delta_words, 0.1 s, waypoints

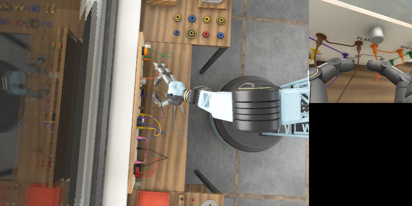R 6 1277 183, -80 54 24, 11 -26 96, 24, tips 0 -25 158, 30 124 157, 0 23 160, -30 124 157. Base. Camera 1467, 1 100 9, 100 -1 0

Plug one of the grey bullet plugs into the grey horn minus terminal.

R right 84 up 4 near 19 tipnear 3 cw 8 tipright 1 open 1t500499500i500500500m500500500r500500500 B500500500
